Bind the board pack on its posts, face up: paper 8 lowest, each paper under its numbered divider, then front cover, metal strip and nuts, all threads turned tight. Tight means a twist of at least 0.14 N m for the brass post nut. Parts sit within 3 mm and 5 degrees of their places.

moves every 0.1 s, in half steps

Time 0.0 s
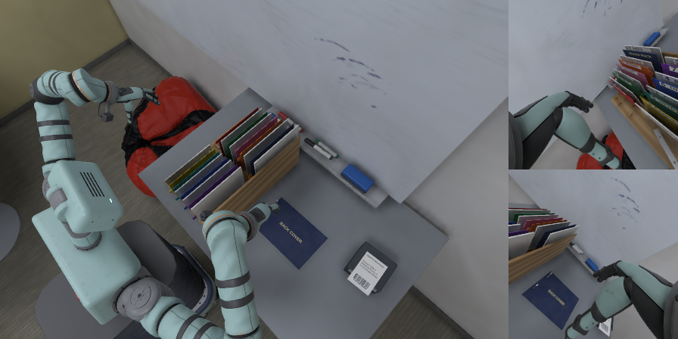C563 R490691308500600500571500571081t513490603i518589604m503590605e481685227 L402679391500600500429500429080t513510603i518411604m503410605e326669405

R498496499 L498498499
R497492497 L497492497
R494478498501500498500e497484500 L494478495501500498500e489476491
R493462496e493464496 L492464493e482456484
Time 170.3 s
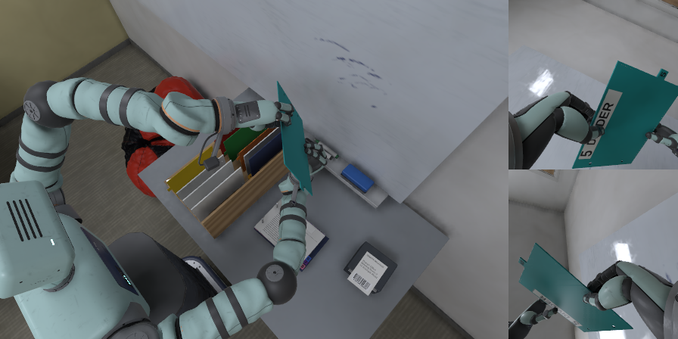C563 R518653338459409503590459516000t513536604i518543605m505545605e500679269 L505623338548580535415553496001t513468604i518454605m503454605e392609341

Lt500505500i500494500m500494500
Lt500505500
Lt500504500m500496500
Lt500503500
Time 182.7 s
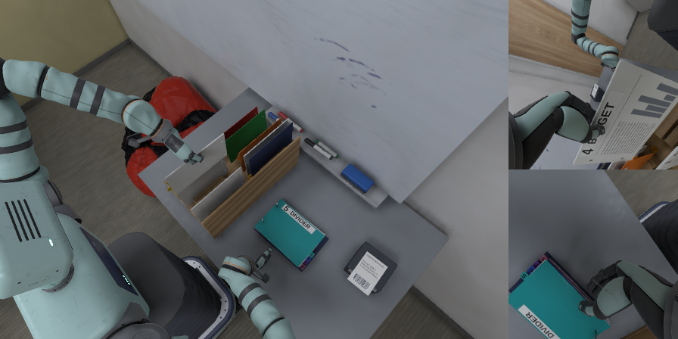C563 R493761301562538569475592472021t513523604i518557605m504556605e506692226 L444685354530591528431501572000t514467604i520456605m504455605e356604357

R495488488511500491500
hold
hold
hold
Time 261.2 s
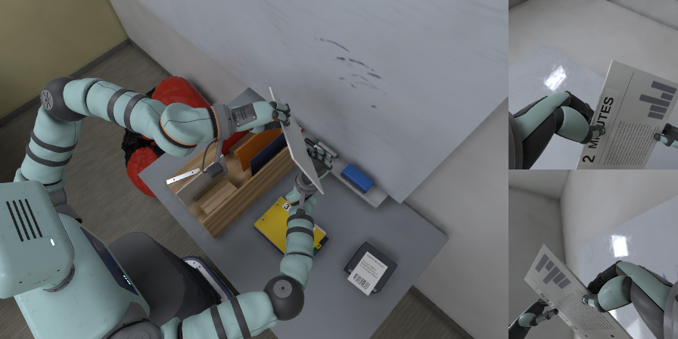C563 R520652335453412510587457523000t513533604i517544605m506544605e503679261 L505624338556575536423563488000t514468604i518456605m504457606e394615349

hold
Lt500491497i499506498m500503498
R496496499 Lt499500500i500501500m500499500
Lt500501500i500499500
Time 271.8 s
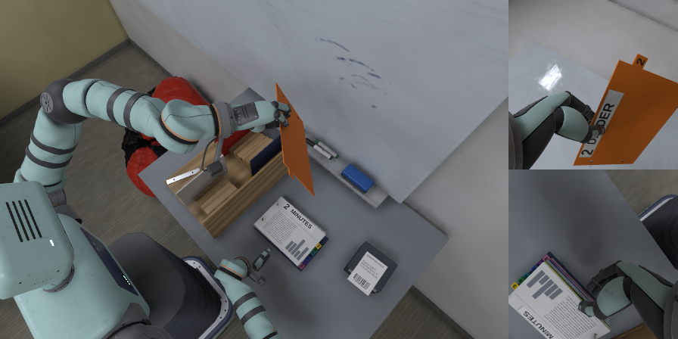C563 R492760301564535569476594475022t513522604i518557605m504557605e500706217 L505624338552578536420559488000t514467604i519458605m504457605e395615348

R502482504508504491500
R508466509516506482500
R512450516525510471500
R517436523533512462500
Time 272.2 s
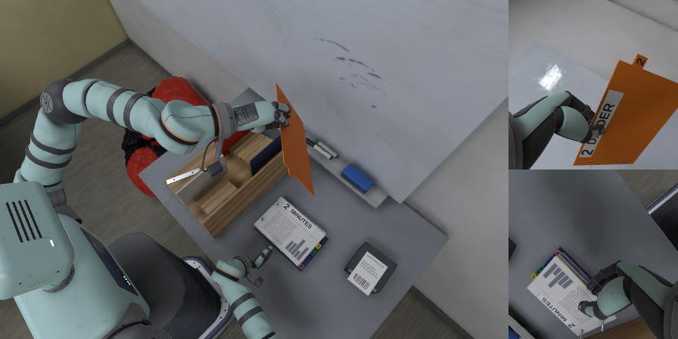C563 R494755303569523569485597483022t513522604i518557605m504557605e499708217 L505624338552578536420559488000t514467604i519458605m504457605e395615348

R519430527536514459500
R520430528534514458500
R523428528532514454500
R523428528532514454500
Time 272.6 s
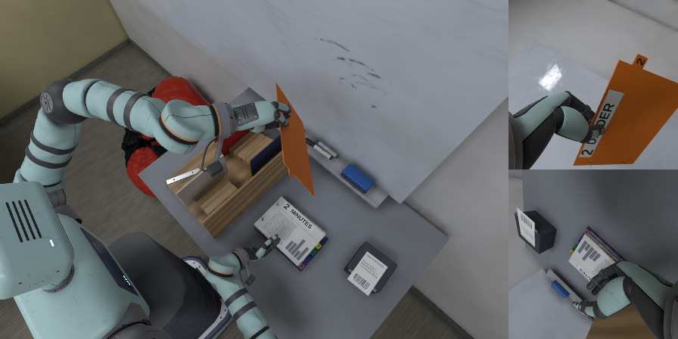C563 R500737309576478561519597511022t513522604i518557605m504556605e496714221 L505624338552578536420559488000t514467604i519458605m504457605e395615348

R523428528531514453500
R523426528529514451500
R523426528527514451500
R525428530525514450500
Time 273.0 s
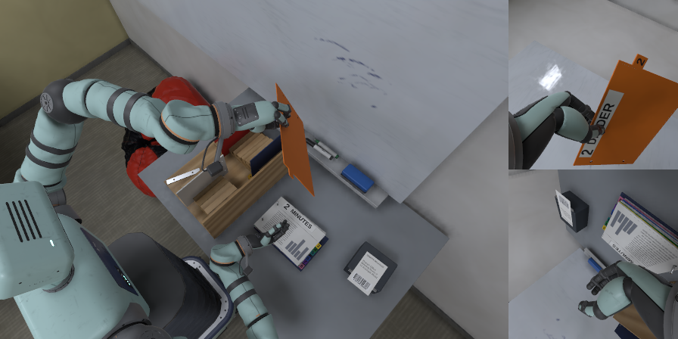C563 R505722314569444546550583526022t513522604i518557605m504556605e495717229 L505624338552578536420559488000t514467604i519458605m504457605e395615348

R526428528522512450500e508484549
R526426528519512451500e512476550
R527426529519514451500e509476550
R527426529519514448500
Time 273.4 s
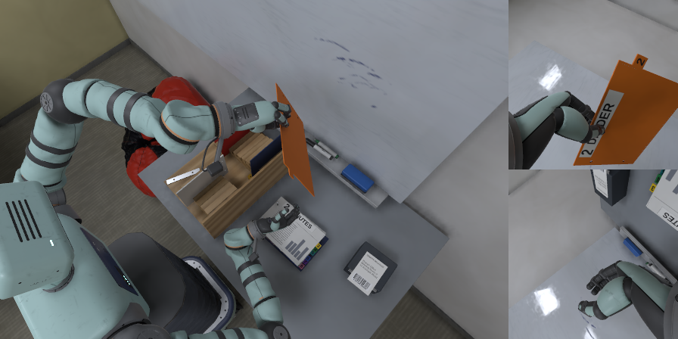C563 R512703321542413526582548531022t513522604i518557605m504556605e497713240 L505624338552578536420559488000t514467604i519458605m504457605e395615348

R526424528516512448500
R527424527514512448500
R530422526512514450500
R530422526511514448500
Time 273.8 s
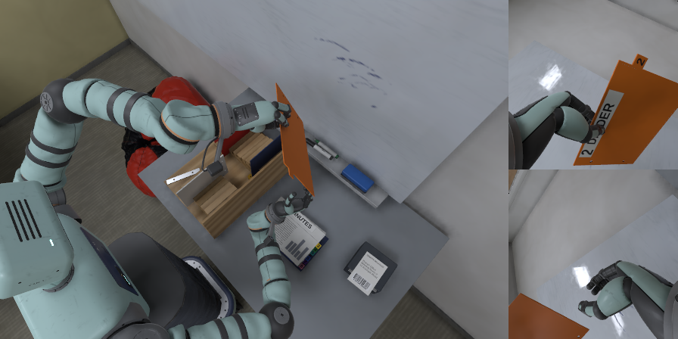C563 R518687327505401512597508525022t513522604i518557605m504556605e499706250 L505624338552578536420559488000t514467604i519458605m504457605e395615348

R529420525509514447500
R527420527508512448500
R524422524504512453500
R515424519503512460500
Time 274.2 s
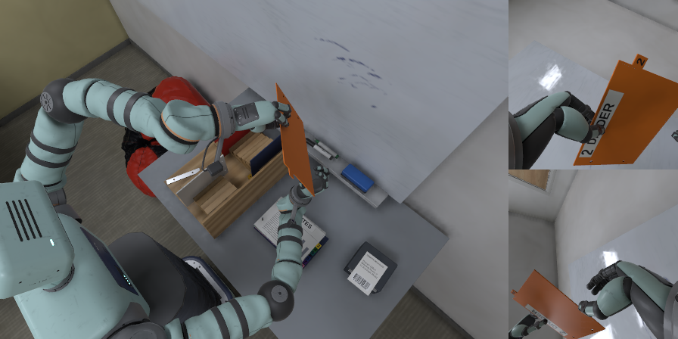C563 R523670333467406507594468515022t513522604i518557605m504556605e499696262 L505624338552578536420559488000t514467604i519458605m504457605e395614348

R499428513502508473500e499454531 L496496499
R484438510501504487500
R478448504
R479458500t500503500i500498500m500497500
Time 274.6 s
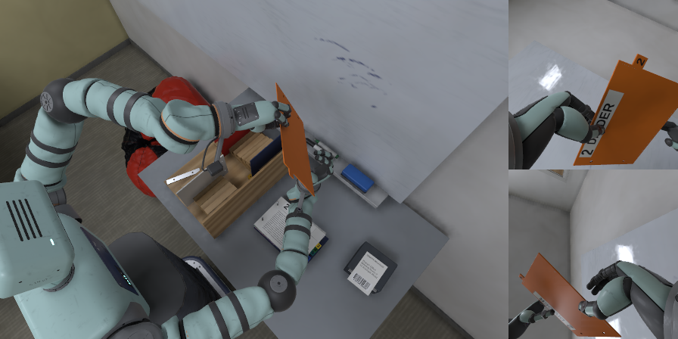C563 R521657335455411508589456510022t513522604i518557605m504556605e500687265 L505624338552578536420559488000t514467604i519458605m504457605e395614347

R483470501t500505500i500496500m500495500
R487480502i500496500m500494500
R492488501t500504500i500496500m500494500
R496494499t500504500i500496500m500494500
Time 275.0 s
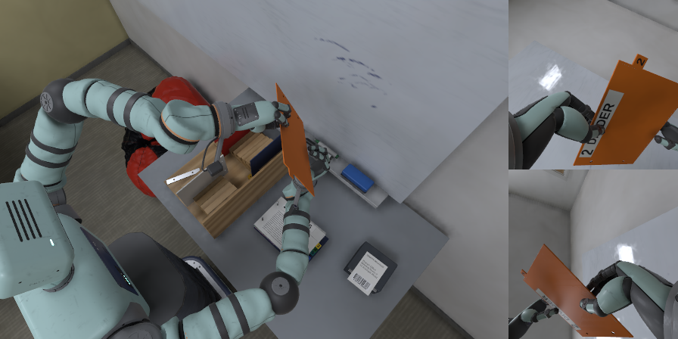C563 R519653335455411508589456510012t513527604i518553605m504550606e501685264 L505624338552578536420559488000t514467604i519458605m504457605e395615348

Rt500504500i500496500m500494500
Rt500504500i500495500m500494499 Lt503481492i498510496
Rt500504500i500495500m500495499
Rt500504500i500495500
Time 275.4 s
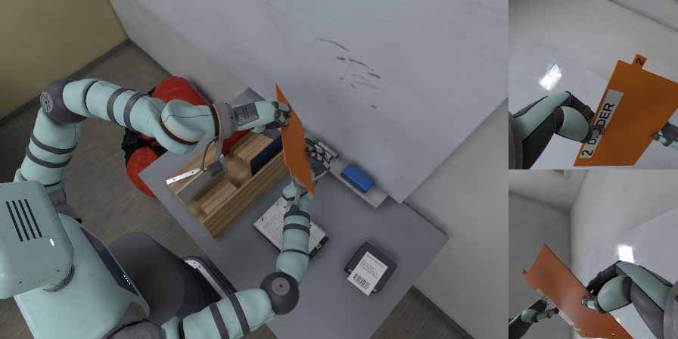C563 R519653335455411508589456510003t513531605i518548605m503544605e501685264 L505624338552578536420559488000t514467604i519458606m504457605e395614348

Rt499500500i500495500m500499500
Rt500506498i500497499m500497499
Rt502518493i499490495m500493497
Rt504528486i499484491m501490494
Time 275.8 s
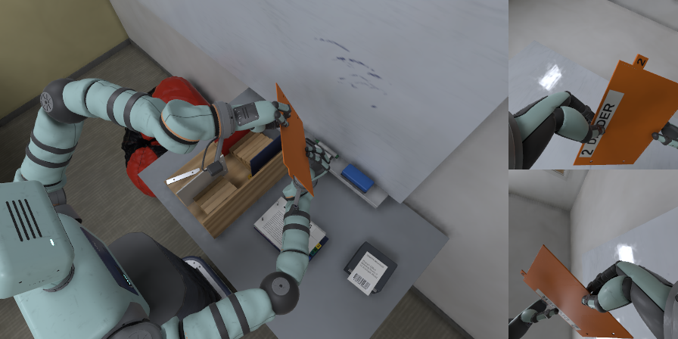C563 R519653335455411508589456510000t513533604i517543605m503543606e501685264 L505624338552578536420559488000t514467604i519458605m504457605e395614347

Rt504529484i499483490m501489493
Rt504529484i499482490m501488493
hold
R493498499
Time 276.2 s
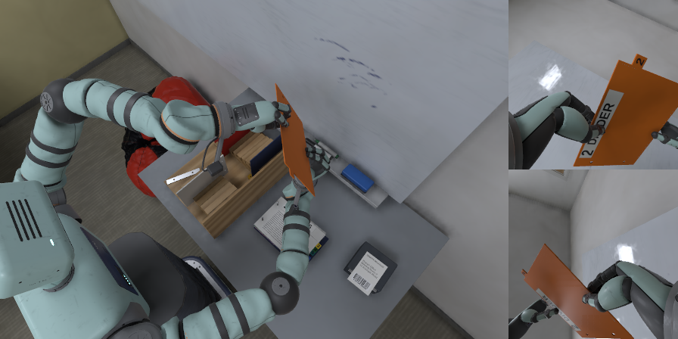C563 R519653335455411508589456510000t513534604i517543604m504543605e501685264 L505624338552578536420559488000t514467604i519458605m504457605e395615347

hold
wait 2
Lt502490497i499505498m500503499
Lt499500500i500499500m500501500
Lt500501500m500499500
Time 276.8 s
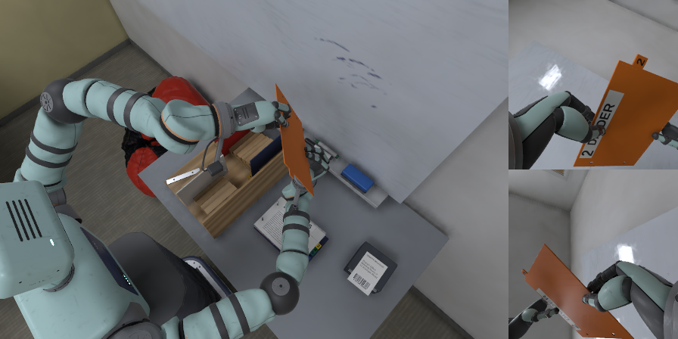C563 R519653335455411508589456510000t513534604i518543604m503543605e501685264 L505624338552578536420559488000t514468605i519458605m504457605e395614347

Lt500501500i500498501m500498500
Lt500500499i500497501m500497500
Lt500501499i500496501m500496500
Lt500507499i500486501m500492500
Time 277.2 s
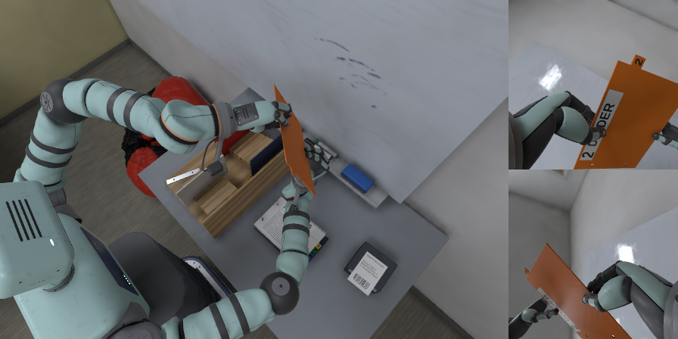C563 R519653335455411508589456510000t513534604i518543604m503543605e501685264 L505624338552578536420559488003t513471604i518456606m504454605e395614347

Li500490500
Lt500505500m499495500
Lt500501500
L493490496t500499500
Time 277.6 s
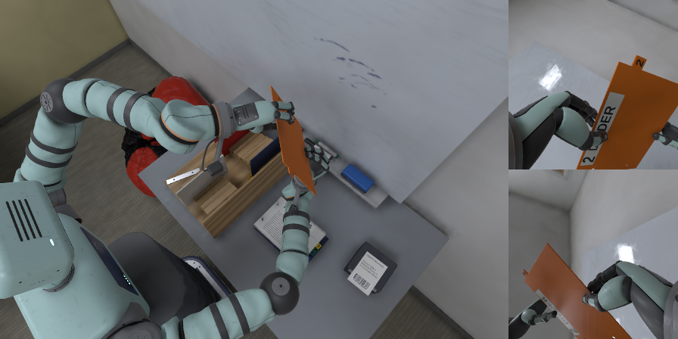C563 R519653335455411508589456510000t513534604i518543604m503542605e501685264 L505624338552578536420559488017t513477604i518447606m504448605e395614348

L482478490t500497500i499500499
R494504498499498504500i498483491 L468474488500502500500
R488520492498496517500 L454478489500504503500
R482540487496492531500 L441506501502512504500
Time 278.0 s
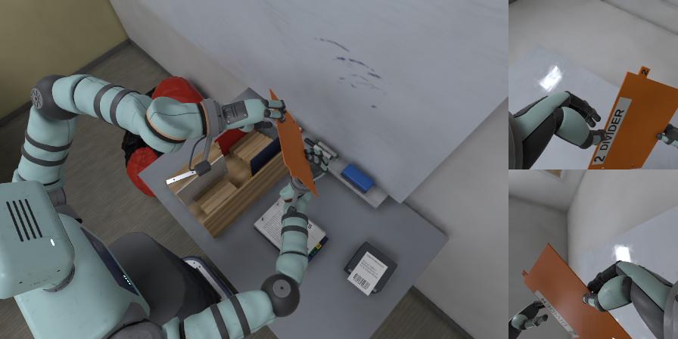C563 R518655335461408508592462512000t514534604i518543605m503542605e501686262 L499619336552578536419558490015t513475604i517447605m503447605e391612349

R478560483494488543500 L432548517500520506500
R473574482493486550500 L427580532502524507500
R472578481491486553500e495550466 L426596539503526508500e430538583
R473578479488486553500e495546466 L426600536504528511500
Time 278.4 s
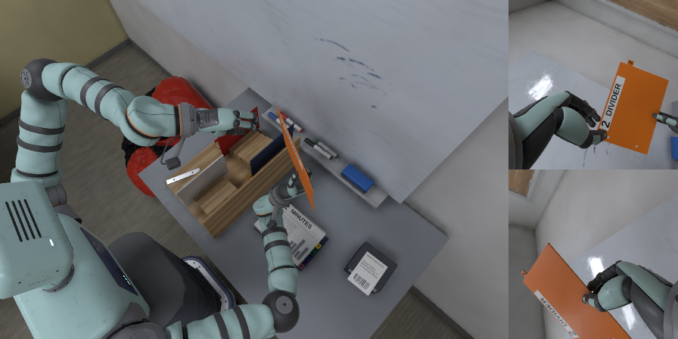C563 R515669331491401510597493521000t514535604i518543605m503542605e502697254 L487632340554579530417556503014t513474604i517447605m503447605e376616365

R473576476488486553500e492548464 L426600533504528511500
R474576475485486553500e490546462 L426600533505528510500
R476576476484486552500 L427602535505528510500
R476578476481486549500 L430602534505526510500
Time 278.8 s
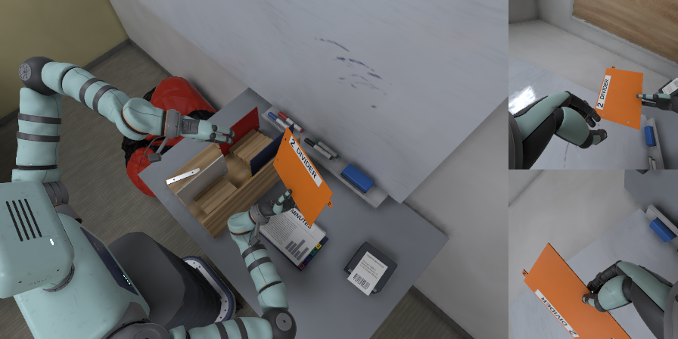C563 R511687327530408523588536530000t514535604i518543605m503542605e500707245 L471654348554581521416550523014t513474604i517447605m503447605e360629380

R477578475478486550500t503528484m501488493 L431604533505526510500
R479578476478486550500 L430604532506526508500
R479578476476486548500e495514461 L430604532506526508500
R482568479476488543500e499504467 L439590527505522507500
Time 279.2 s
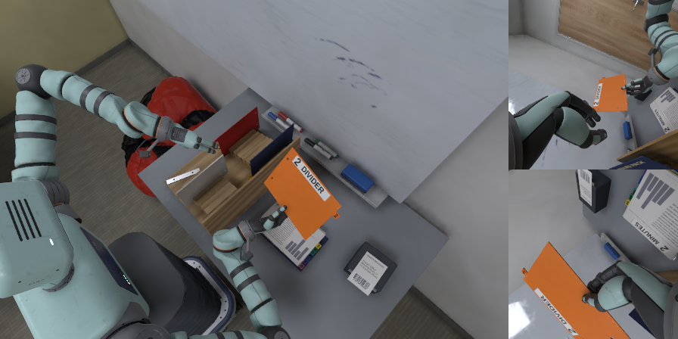C563 R506709322561435544560575528000t514535604i518543605m505543605e497713235 L454680356553584514421543543014t513474604i517447605m503447605e344640385

R486550483481492531500 L456568520503516505500
R491540486485492524500 L467554514503514505500
R493536486486492522500 L471550509505514504500e500460484
R492544485483492525500 L465556512506514502500e520440475
